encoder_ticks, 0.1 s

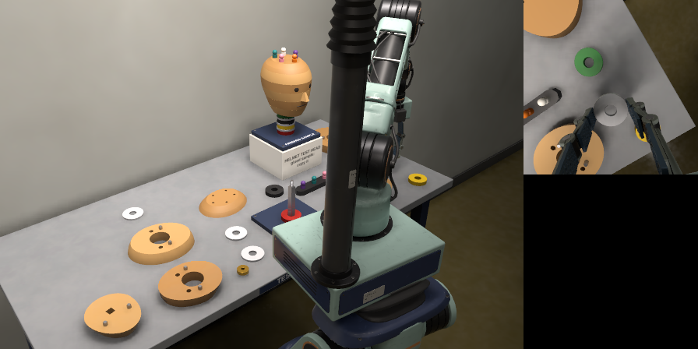R joints 52 51 4 80 -5 48 -36, 421 -445 71, 1 -1 -100, -17 -98 1, 57. Torso joints 341. Base. Camera -663 608 851, 76 -42 -50, -49 -87 -1
2634,2631,2098,2957,1995,2596,1642,57,341,0,0,2048

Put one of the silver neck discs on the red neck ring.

2611,2537,2106,3088,1993,2567,1679,49,341,0,0,2048
